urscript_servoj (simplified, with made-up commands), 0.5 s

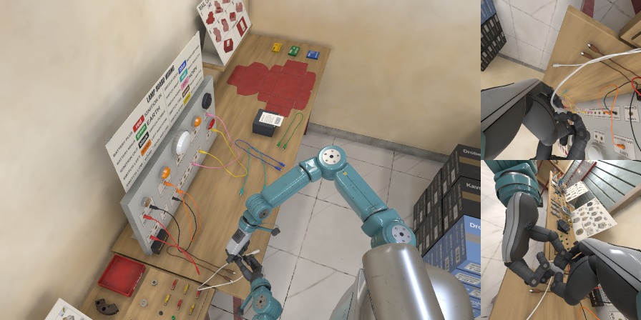R joints 103 51 -112 103 100 -37 -14, 492 -169 177, 0 0 -100, 50 87 0, 0, tips 18 35 106, 19 56 107, 7 45 63. L joints 62 10 -88 98 6 -36 -73, 484 -170 188, 86 -51 8, 31 64 70, 0, tips 18 -35 106, 20 -57 108, 6 -44 73. Torso joints 354. Base. Camera 320 322 1329, 20 -61 -77, -95 -32 0
right: servoj([1.7919, 0.8877, -1.9485, 1.8012, 1.7425, -0.6477, -0.2440])
right: rq_move(254)
right: set_thumb([0.018, 0.035, 0.106])
right: set_index([0.019, 0.056, 0.107])
right: set_middle([0.007, 0.045, 0.063])
left: servoj([1.0896, 0.1735, -1.5409, 1.7090, 0.1025, -0.6269, -1.2827])
left: rq_move(254)
left: set_thumb([0.018, -0.035, 0.106])
left: set_index([0.020, -0.057, 0.108])
left: set_middle([0.006, -0.044, 0.073])
set_torso([0.354])
set_base([0.000, 0.000, 0.0000])

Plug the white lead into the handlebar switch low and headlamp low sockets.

right: servoj([1.7915, 0.8885, -1.9490, 1.8011, 1.7422, -0.6483, -0.2453])
right: rq_move(255)
right: set_thumb([0.018, 0.042, 0.103])
right: set_index([0.020, 0.049, 0.103])
left: servoj([1.0902, 0.1748, -1.5408, 1.7095, 0.1028, -0.6277, -1.2828])
left: rq_move(255)
left: set_thumb([0.020, -0.053, 0.096])
left: set_index([0.023, -0.037, 0.095])
left: set_middle([0.006, -0.044, 0.067])
